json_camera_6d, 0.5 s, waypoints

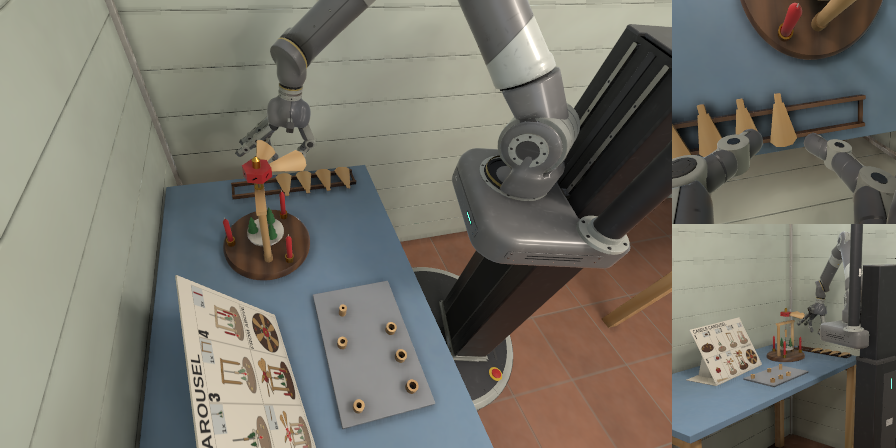R -144 -200 985, -16 71 69, -98 -6 -16, 42, tips 0 -34 176, 30 125 157, 0 31 178, -30 122 159. Base. Camera 774, 6 -65 -76
{"arm": {"position": [-0.144, -0.200, 0.985], "rotation": [0.071, 0.705, -0.706, -0.985, -0.064, -0.163], "gripper": 0.042, "thumb": [0.000, -0.034, 0.176], "index": [0.030, 0.125, 0.157], "middle": [0.000, 0.031, 0.178], "ring": [-0.030, 0.122, 0.159]}, "base": [0.000, 0.000, 0.000]}

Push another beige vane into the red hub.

{"arm": {"position": [-0.162, -0.151, 1.070], "rotation": [0.250, 0.627, -0.738, -0.967, 0.120, -0.226], "gripper": 0.042, "thumb": [0.000, -0.034, 0.175], "index": [0.030, 0.125, 0.157], "middle": [0.000, 0.032, 0.178], "ring": [-0.030, 0.126, 0.156]}, "base": [0.000, 0.000, 0.000]}
